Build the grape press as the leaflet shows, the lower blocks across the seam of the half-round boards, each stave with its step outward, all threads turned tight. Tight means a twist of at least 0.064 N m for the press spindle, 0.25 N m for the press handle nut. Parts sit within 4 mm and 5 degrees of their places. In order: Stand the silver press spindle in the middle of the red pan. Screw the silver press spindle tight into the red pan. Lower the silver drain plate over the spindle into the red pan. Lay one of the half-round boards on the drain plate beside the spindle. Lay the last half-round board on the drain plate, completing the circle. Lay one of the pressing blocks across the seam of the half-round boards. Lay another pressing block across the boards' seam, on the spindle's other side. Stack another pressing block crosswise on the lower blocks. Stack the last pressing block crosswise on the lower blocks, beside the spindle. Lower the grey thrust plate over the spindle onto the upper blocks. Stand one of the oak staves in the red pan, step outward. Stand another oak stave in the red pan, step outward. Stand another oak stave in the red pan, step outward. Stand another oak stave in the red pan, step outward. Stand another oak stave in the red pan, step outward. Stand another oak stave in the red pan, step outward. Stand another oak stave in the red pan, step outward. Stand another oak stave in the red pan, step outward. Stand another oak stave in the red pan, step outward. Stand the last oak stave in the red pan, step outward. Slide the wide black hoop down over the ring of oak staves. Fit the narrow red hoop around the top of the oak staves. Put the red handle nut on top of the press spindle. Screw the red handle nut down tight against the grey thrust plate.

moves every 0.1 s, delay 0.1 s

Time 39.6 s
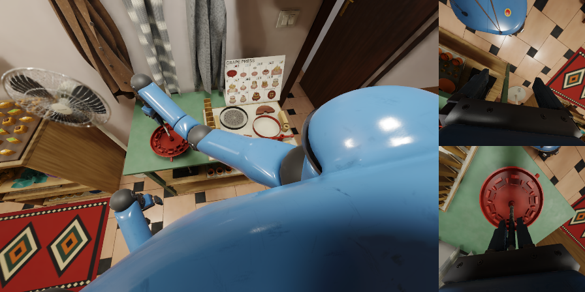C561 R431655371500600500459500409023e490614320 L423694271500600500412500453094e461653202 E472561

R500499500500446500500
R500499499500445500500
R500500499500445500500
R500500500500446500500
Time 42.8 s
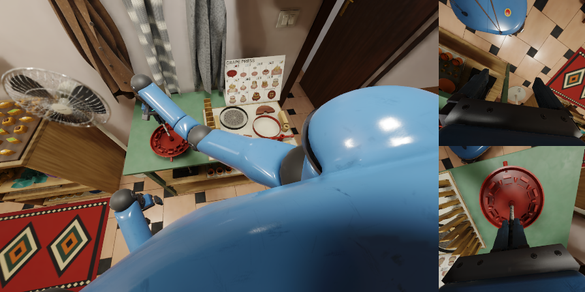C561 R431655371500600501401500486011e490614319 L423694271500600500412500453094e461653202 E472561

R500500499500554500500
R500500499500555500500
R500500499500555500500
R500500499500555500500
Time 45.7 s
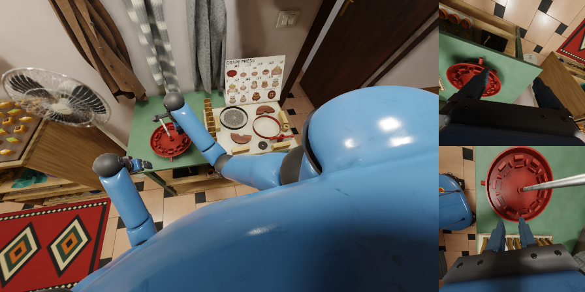C561 R453659361483598514456480587030e513641303 L412665309488595528406498466094e446654231 E472561

R527504487515459495500
R524503489514467495500
R518501492511477496500 L500500499
R511501495507487497500
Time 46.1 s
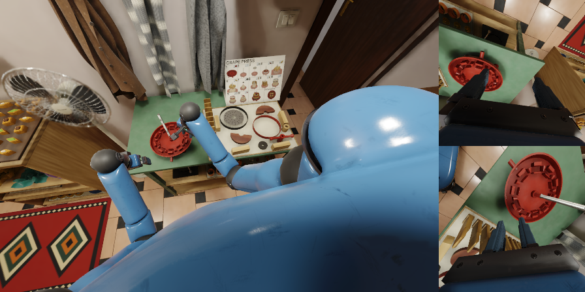C561 R466661355477595523412470536030e524648294 L411661313487594532405497468094e445653235 E472561

R504501498503495498500
R500501500500499499500
hold
hold
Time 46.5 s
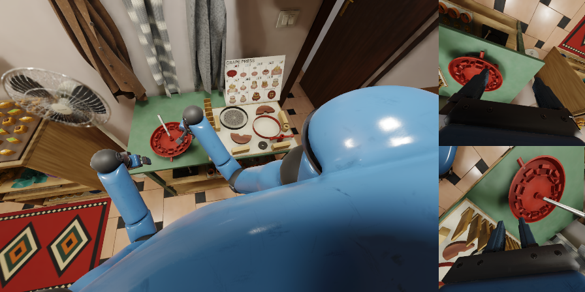C561 R468661354477594525409470528030e527650291 L411661313487594532405497468094e445653235 E472561

R500499500
hold
hold
hold
B501497498
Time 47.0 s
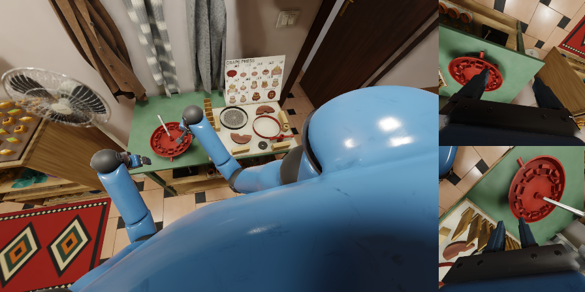C561 R468661355477594525409470528030e527650291 L411661313487594532405497468094e445653235 E472561

L501499499 B504489492
B508478483
B512467475
L504500505 B515457468
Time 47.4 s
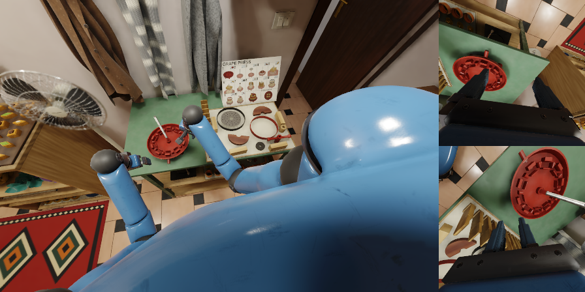C561 R468661355478594526409471528030e528650293 L412661313487594532405498468094e447653236 E472561

B518450462
B519444457
B520441455
B519441456
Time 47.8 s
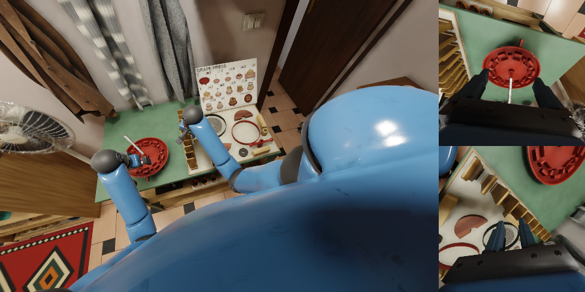C561 R468661354477594525409470528030e527650291 L412661313487594532405498468094e445653234 E472561

B519443456
B518448459
B516454464
B513462471
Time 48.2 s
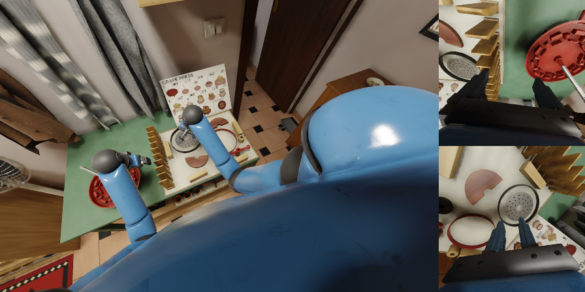C561 R467661354477594525409470528030e526650290 L411661313486594532405497468094e444653234 E472561

B510472479
B506484488
hold
hold
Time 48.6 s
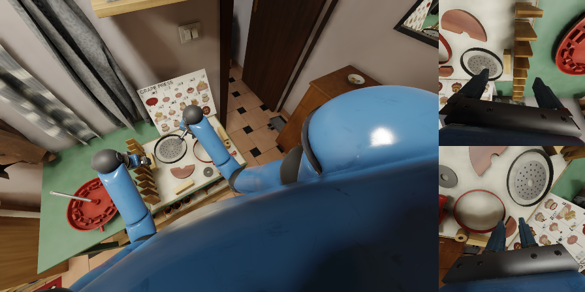C561 R467661354477594525409470528030e525650290 L411661312486594531405497468094e444653233 E472561

hold
hold
hold
hold
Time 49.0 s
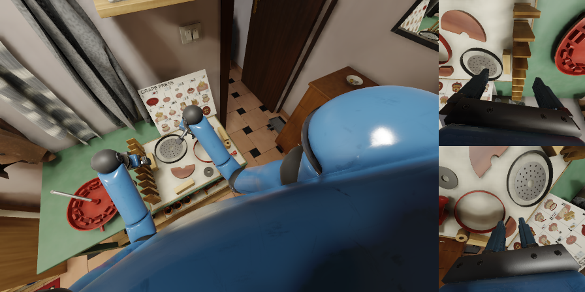C561 R468661355477594525409470528030e528650292 L412661313487594532405498468094e446653235 E472561

hold
hold
hold
hold
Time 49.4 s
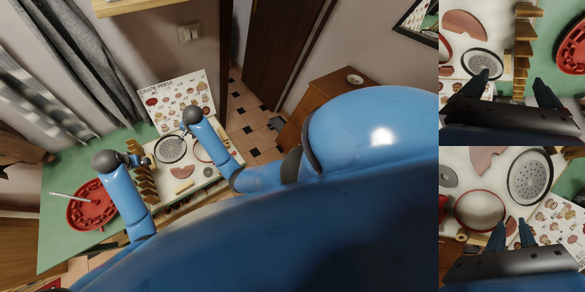C561 R467661355477594525409470528030e526650291 L411661313487594532405497468094e445653234 E472561

E504500
E524500
E554500
E582500
